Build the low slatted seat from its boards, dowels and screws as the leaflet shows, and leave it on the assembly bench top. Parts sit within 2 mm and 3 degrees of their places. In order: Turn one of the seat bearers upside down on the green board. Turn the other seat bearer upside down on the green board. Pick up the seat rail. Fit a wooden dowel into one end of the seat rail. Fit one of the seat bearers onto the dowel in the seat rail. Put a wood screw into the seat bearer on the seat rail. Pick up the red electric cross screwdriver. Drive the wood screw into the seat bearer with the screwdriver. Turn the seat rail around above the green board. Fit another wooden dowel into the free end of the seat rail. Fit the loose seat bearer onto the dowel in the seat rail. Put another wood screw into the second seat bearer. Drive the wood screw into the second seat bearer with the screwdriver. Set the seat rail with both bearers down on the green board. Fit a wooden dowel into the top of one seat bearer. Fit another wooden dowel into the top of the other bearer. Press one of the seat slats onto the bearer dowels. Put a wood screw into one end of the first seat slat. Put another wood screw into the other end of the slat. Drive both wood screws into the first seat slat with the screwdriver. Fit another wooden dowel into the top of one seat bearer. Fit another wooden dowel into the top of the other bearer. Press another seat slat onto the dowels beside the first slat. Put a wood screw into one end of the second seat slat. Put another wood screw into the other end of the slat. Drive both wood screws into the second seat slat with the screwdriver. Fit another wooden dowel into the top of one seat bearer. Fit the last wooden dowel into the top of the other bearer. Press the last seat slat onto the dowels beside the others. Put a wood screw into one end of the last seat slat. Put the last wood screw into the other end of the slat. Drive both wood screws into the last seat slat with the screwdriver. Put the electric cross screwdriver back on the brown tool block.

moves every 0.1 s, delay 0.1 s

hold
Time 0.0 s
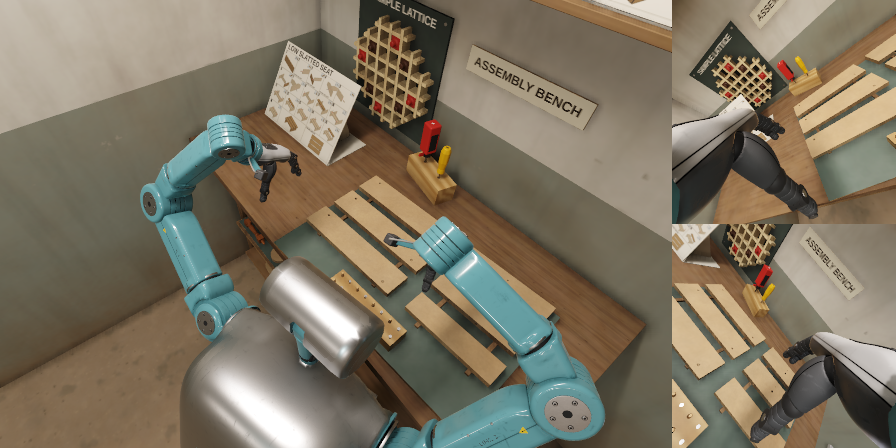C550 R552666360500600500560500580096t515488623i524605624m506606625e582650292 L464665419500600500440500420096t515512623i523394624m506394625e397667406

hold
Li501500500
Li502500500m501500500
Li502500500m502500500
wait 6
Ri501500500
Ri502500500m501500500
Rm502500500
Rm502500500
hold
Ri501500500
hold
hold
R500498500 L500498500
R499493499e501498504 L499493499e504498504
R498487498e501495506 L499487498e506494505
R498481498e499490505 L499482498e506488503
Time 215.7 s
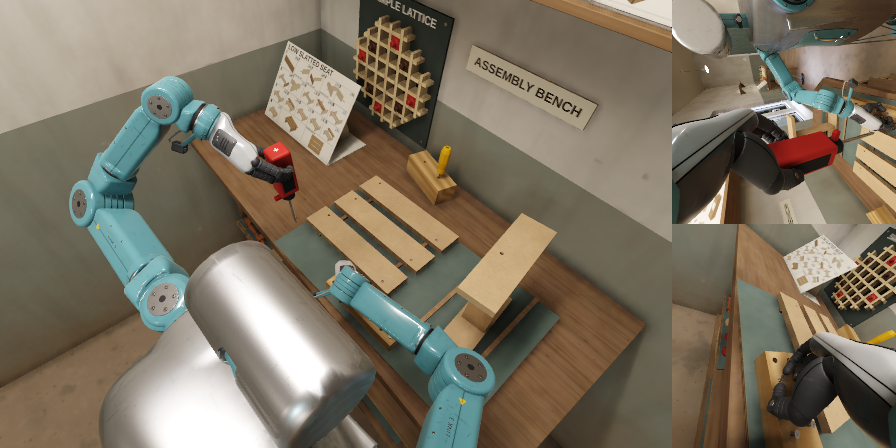C550 R502727382500600500503500600008t517530606i518563608m506543574e553675305 L471625391568561541449500586036t517479624i523428626m507428625e380643381

hold
hold
hold
hold
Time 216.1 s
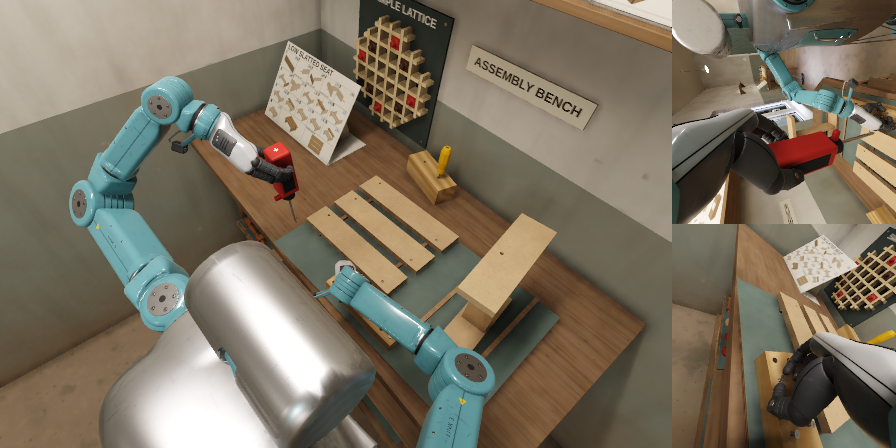C550 R502727382500600500503500600008t517530606i518563608m506543574e553675305 L471625391568561541449500586036t517479624i523428626m507428625e380643381

hold
hold
hold
hold
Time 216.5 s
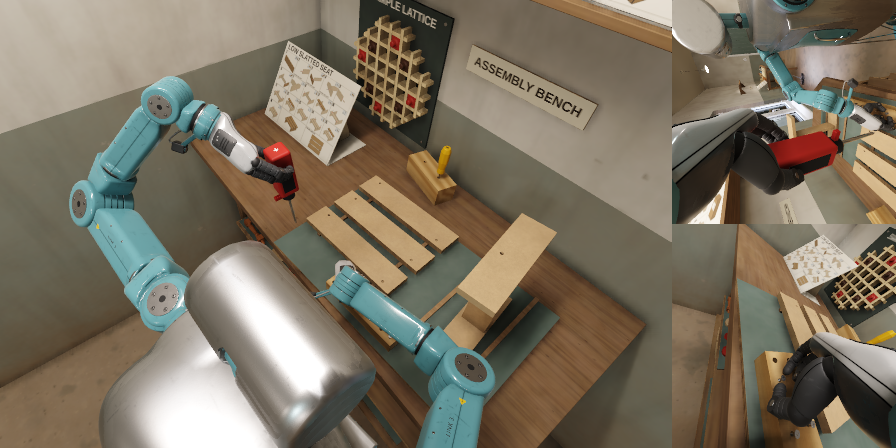C550 R502727382500600500503500600008t517530606i518563608m506543574e553675305 L471625391568561541449500586036t517479624i523428626m507428625e380643381

hold
Ri499502501
hold
hold
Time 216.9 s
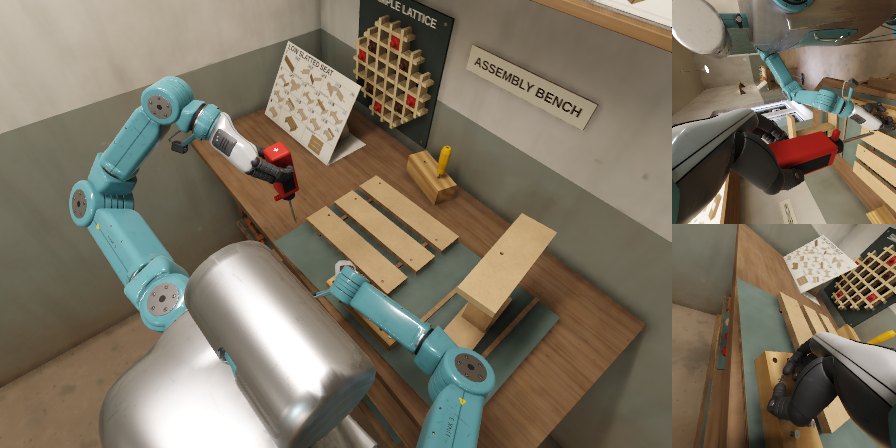C550 R502727382500600500503500600008t517530606i518563608m506543574e553675305 L471625391568561541449500586036t517479624i523428626m507428625e380643381

hold
hold
hold
hold
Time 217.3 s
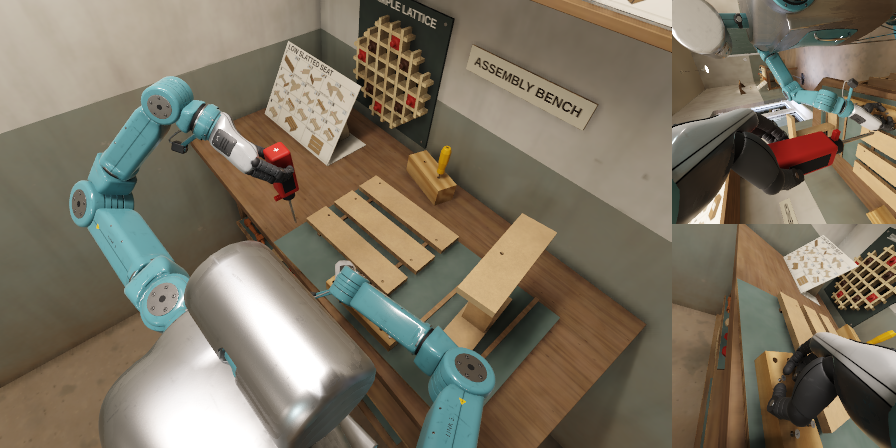C550 R502727382500600500503500600008t517530606i518563608m506543574e554675305 L471625391568561541449500586036t517479624i523428626m507428625e380643381

hold
hold
hold
hold
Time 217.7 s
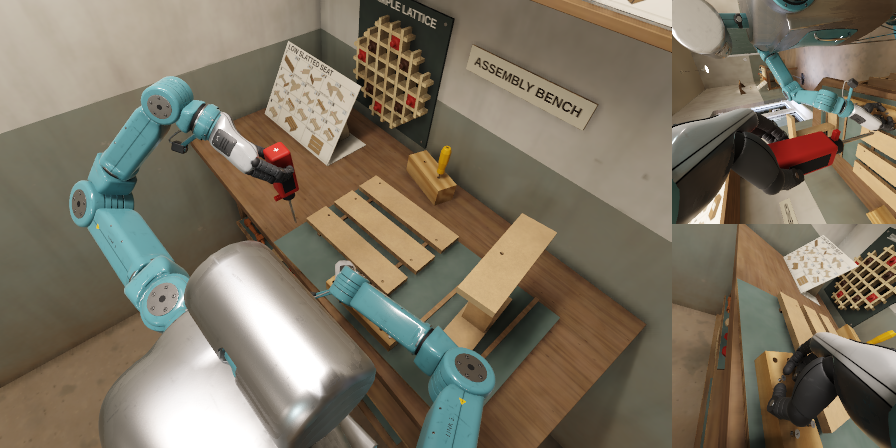C550 R502727382500600500503500600008t517530606i518563608m506543574e554675305 L471625391568561541449500586036t517479624i523428626m507428625e380643381

hold
Ri499501502
hold
hold
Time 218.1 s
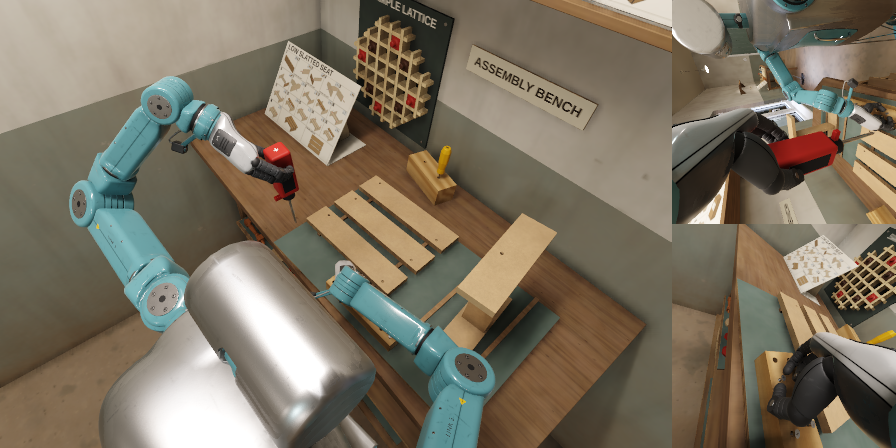C550 R502727382500600500503500600008t517530606i518563608m506543574e554675305 L471625391568561541449500586036t517479624i523428626m507428625e380643381

hold
hold
hold
hold
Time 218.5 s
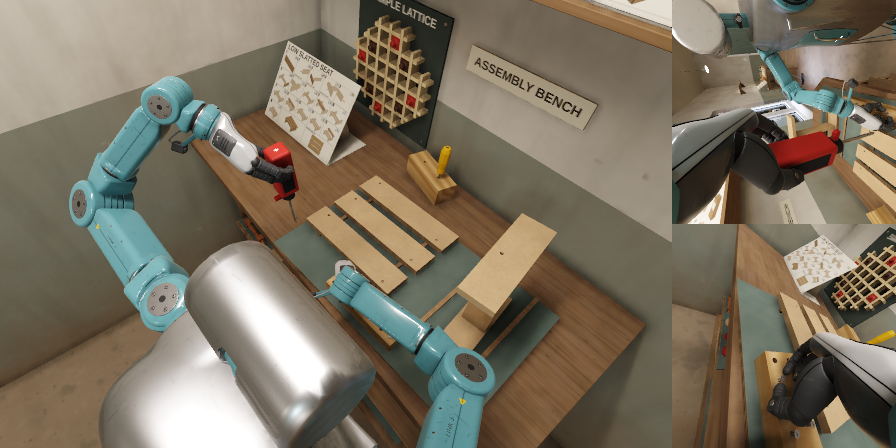C550 R502727382500600500503500600008t517530606i518563608m506543574e554675305 L471625391568561541449500586036t517479624i523428626m507428625e380643381

Ri499501501
hold
hold
hold
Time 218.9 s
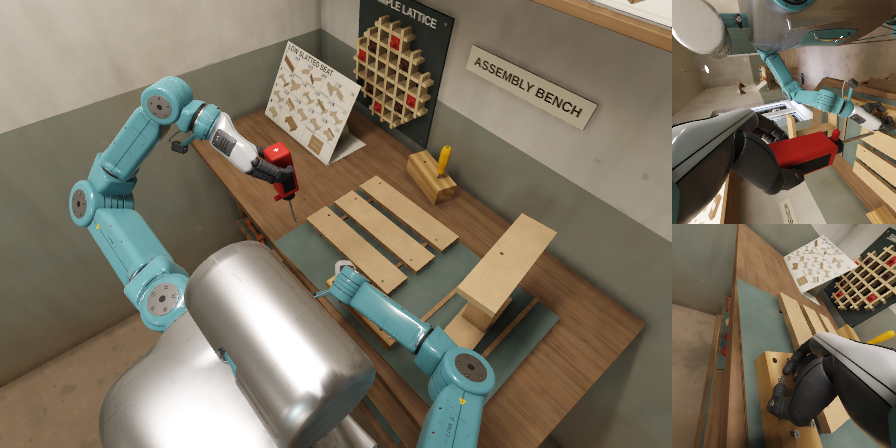C550 R502727382500600500503500600008t517530606i518563608m506543574e554675305 L471625391568561541449500586036t517479624i523428626m507428625e380643381

hold
Ri500502500
hold
hold
